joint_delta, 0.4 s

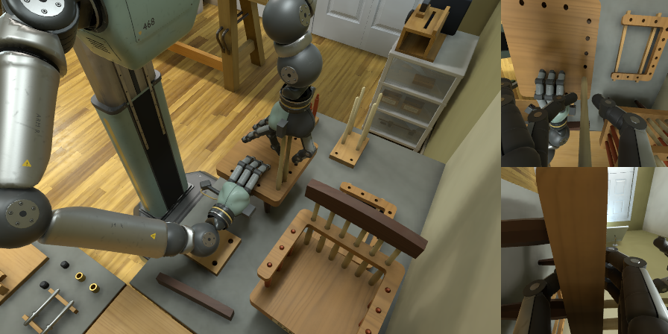R joints 51 54 -105 94 15 50 50, 427 -68 133, 1 100 1, -1 -1 100, 20, tips 0 -19 144, 23 18 146, 0 18 146, -23 18 146. L joints 114 -3 -115 88 -64 25 0, 504 -68 247, 1 -1 -100, 100 -2 1, 21, tips 0 20 145, 23 -100 131, 0 -18 146, -23 -100 131. Torso joints 811. Base. Camera 694 -523 823, -33 52 -79, 84 54 0

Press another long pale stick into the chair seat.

R499498498494496501502485t500527487i500479491m500480491r500480492 L486492490490506494496501t500500500i500498498m500500500r500498498 T498 B500500500
